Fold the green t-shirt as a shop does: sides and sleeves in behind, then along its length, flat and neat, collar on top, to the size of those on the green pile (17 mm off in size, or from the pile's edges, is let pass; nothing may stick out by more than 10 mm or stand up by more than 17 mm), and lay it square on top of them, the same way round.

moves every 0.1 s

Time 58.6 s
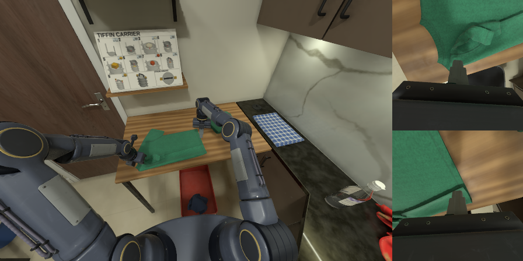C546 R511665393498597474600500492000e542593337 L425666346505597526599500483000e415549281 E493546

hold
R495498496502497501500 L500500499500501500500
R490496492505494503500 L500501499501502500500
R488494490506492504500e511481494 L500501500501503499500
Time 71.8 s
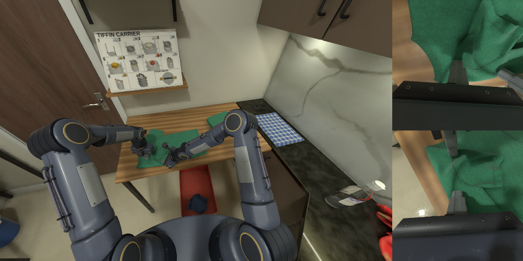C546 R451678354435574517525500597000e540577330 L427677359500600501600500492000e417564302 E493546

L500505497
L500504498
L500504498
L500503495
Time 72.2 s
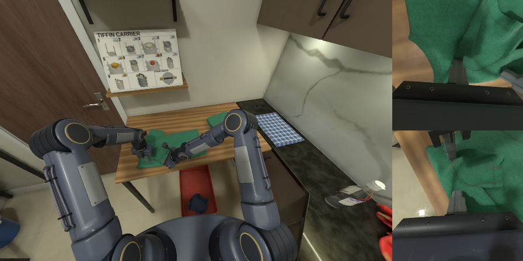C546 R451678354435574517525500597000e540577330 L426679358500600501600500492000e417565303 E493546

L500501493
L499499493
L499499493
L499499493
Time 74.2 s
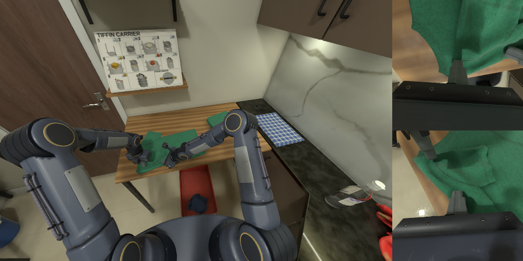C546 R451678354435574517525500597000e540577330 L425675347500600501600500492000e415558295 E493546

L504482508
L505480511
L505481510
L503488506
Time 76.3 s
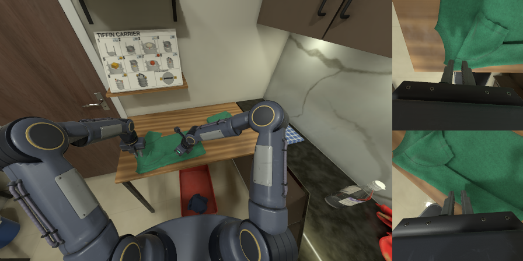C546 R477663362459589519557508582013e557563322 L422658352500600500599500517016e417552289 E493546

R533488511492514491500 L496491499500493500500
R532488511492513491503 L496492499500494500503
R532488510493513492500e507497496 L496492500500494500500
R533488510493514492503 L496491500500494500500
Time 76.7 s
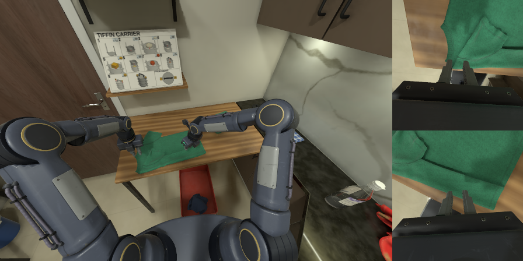C546 R491658367474595515573509567020e560560318 L420655353500600500596500527022e417551288 E493546

R531489509493513492500 L497491499500494500500
R530489509493512492503 L496492499500494500505
R529489508493512492500 L496494500500494500500
R528489508494511492500 L497494500500495500500
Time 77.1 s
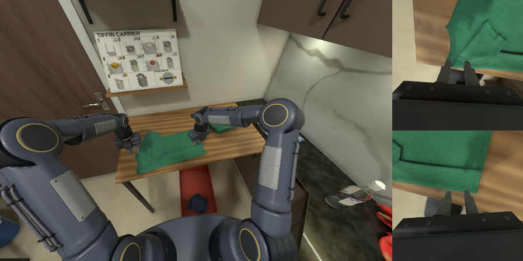C546 R504653371488599508586506551026e561559317 L418651353500600500594500535027e418550286 E493546

R525490507494510493500 L497493499500495500500
R522492506495509494504 L497493499500496501503
R520493505496509495500 L498494499500496501500
R516493504496507496500 L499496499500497500500
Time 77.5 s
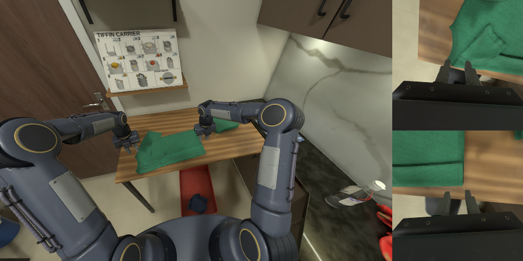C546 R514650374498600502592501538030e560559317 L417649353499600500591501541030e418549285 E493546

R510495502498504497500 L499497499
R504499500
hold
hold
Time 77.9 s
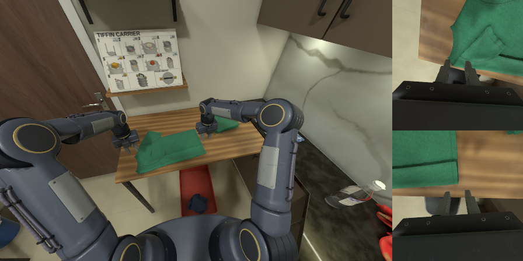C546 R517649375501600500594500535030e560559317 L416648353500600500591501542030e418549285 E493546

R498501504501498501500 L501502505502503500500
R496504508502496502500 L501504511503506499500
R496506511503494503500 L500506515504508499500
R495507512503493504500 L500507518505510499500
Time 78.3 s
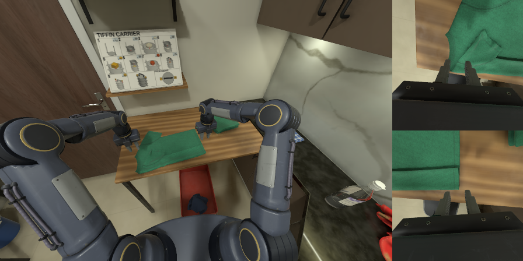C546 R515651379497600503591502541030e560561319 L416651358501600504594498533030e417551287 E493546

R494507513504493504500 L501507519505511499500
R493508515504492504500 L501507521506512499500
R493508516505492504500 L501509522506513499500
R493508517505492504500 L501509523507513499500
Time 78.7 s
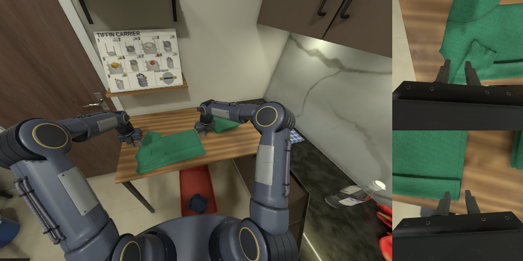C546 R512654386490599508585504552030e560565322 L417654368504599512599494515030e415556292 E493546

R492509518505491505500 L501509524507514499500
R492509518505490505500 L501509525507514499500
R492510519505490505500 L501510527507515498500
R491510519505490505500 L501510527507515498500
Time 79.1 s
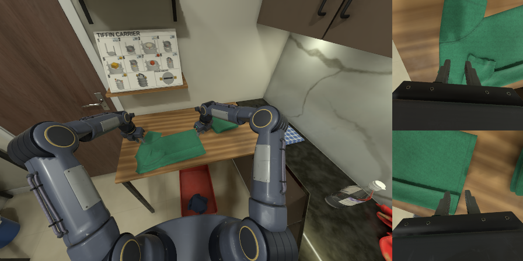C546 R508659395482597513576506564030e561571327 L417659380510597520599491492030e411563297 E493546

R491510520506490506500 L501510527508515499500
R492510519506490506500 L502509527508515499500e487526513
R492509519506490505500e504524512 L502509527508515498500e488529513
R492510519505490505500 L501510526507515498500e492529513
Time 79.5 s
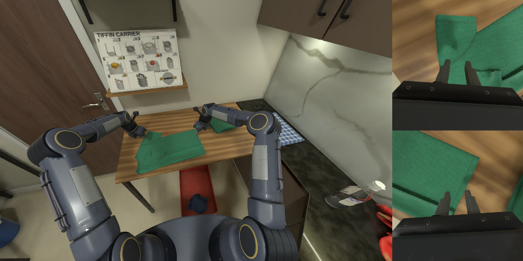C546 R504664404472594517565506576030e562580331 L417664392518594528594491468030e406574303 E493546

R491510519505490505500 L502510526507515499500
R491509518505491505500 L501509525507515499500
R492509517505491505500 L501509524508514499500
R492508516505491505500 L502509523507513499500
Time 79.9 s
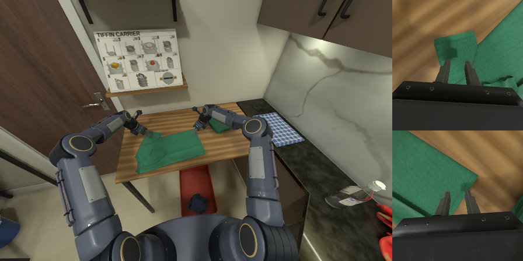C546 R500668412462591518553505585030e562591336 L418668403526591532585494448030e404587309 E493546

R493507515505492505500 L502508522506513499500
R493507514505492504500 L502507521506512498500
R494507513504492504500 L502506519506511499500
R494506512504493504500 L502506517505510499500
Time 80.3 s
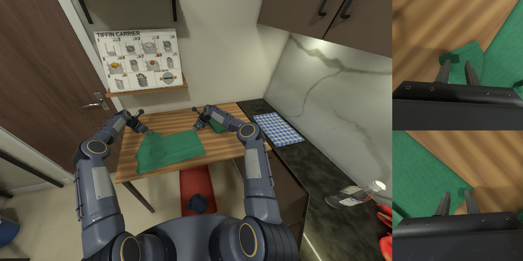C546 R497672418454587519542502591030e559601338 L419672412534588534574497433030e407601315 E493546

R495505510504495503500 L502505515505509499500
R495504508503496502500 L501504511504507499500
R498502504502497501500 L501502504502504500500
R500500500
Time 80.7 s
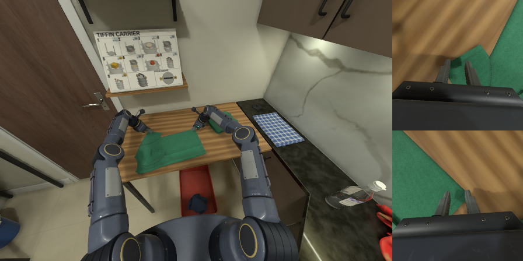C546 R496674421451585519536500593030e556607339 L419674416538586534567499426030e414612320 E493546

hold
L500499498
hold
hold
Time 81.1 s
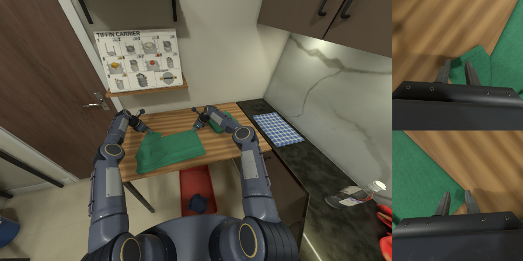C546 R496673421451585519537500593030e556607339 L419674417538586534568499426030e415613320 E493546

hold
hold
L501499497
R500499498
L501498497
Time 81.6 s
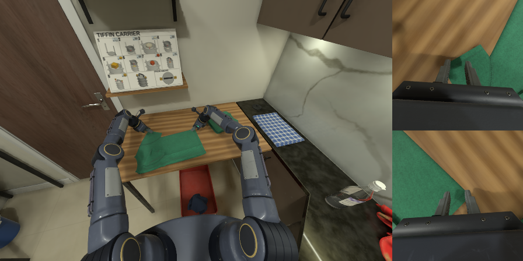C546 R495673421451585519537500593030e556607339 L419674417538586534568499426030e414612320 E493546

hold
hold
hold
R501500499 L501501498501500499500
R501502500 L501502499502499499500
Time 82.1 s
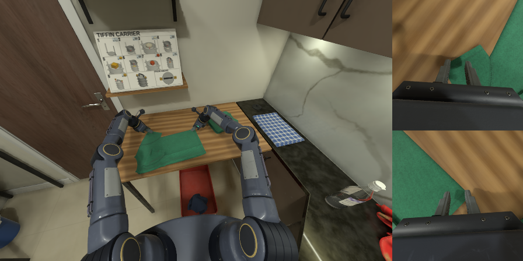C546 R496674421451585520537500593030e556607339 L419674417539585535568500427030e413612320 E493546

R500504500 L500503500502498498500
R499504500500500501500 L500503501502498498500
R500504501 L500504501502498498500
R501504501 L500504501502498498500
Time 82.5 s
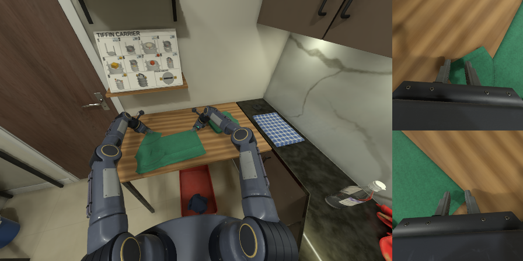C546 R495676422450585519537500593030e554610340 L418676418540583539570500429030e412613319 E493546

R500504500 L500504500502499499500
R500503500 L500502500502499499500
L501500499
hold
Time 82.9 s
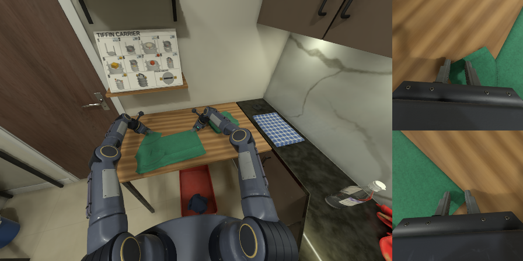C546 R495677423450585519537500593030e553611340 L418677418541582541571500429030e411614319 E493546

R501499499
hold
L501499498
hold
R501500498 L501501498
R501502498 L501502498
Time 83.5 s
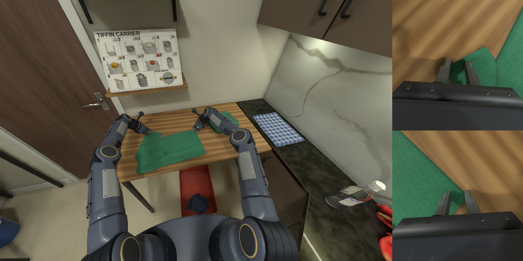C546 R495678423450585519537500593030e553611340 L418678418541582541571500430030e411614319 E493546

R501503499 L501502498
R500503499 L501502498
R500502498 L501503498
R500502498 L501503498
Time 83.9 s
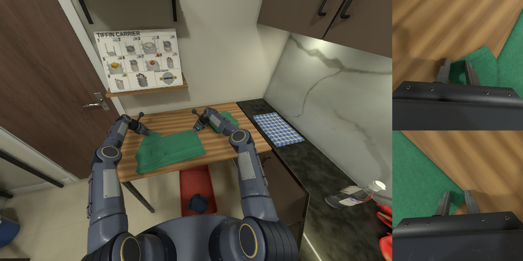C546 R495679423450584520537500593030e553612340 L418679419541582541571500430030e411615319 E493546

R501503498 L501504498
hold
L501503498
R501504498
hold
hold
R501503498
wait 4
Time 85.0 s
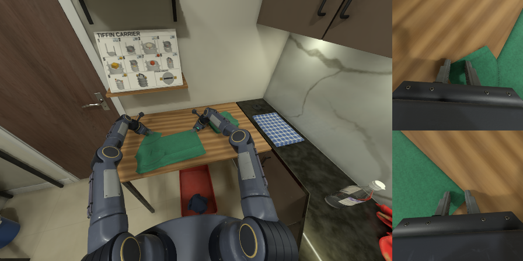C546 R495679424450584520537500593030e553613340 L418679419541581541571500430030e412616320 E493546

R501503498499500499495 L501502498500500500495
hold
L501503498
hold
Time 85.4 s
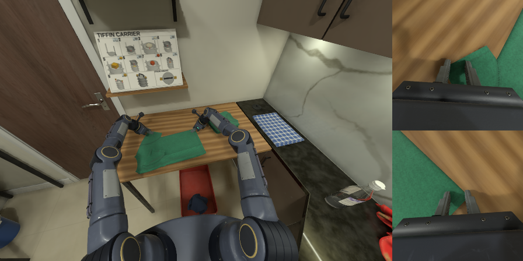C546 R495679424450585519537500593026e552613340 L418679419541581542571500430025e411615319 E493546

hold
R500504498
R500503498500500500495 L502502497499500501495
R500503497 L502503497
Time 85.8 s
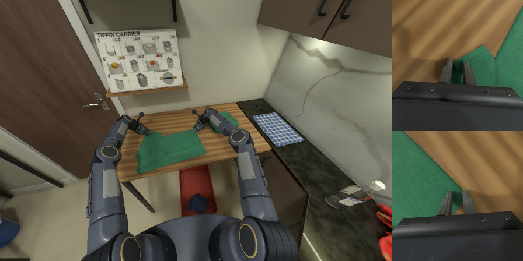C546 R495679423450584520537500593021e552613340 L418679419540581542571501430020e411615319 E493546

R500503496500500500496 L502503496499500500496
R500503496 L503503496
R500503496499500499495 L503503496499500500495
R499503495 L503503495
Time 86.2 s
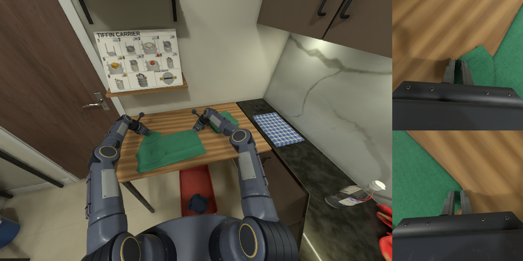C546 R495679423450585520537500593012e553612340 L419679418540581542571500430012e410614319 E493546

R499503495500500500497 L503503496500500500497
R500503495500500500500 L503503496
R500503496499500499497 L503503496499501500497
R499504496 L503504496
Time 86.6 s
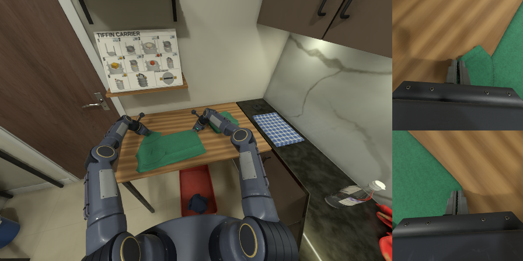C546 R495679422451585520537500593003e554611340 L419679418541581542571500430003e409613318 E493546

R499504496 L503504496
R500503495 L503503495
R500503495 L503503496
R499504495 L503504496
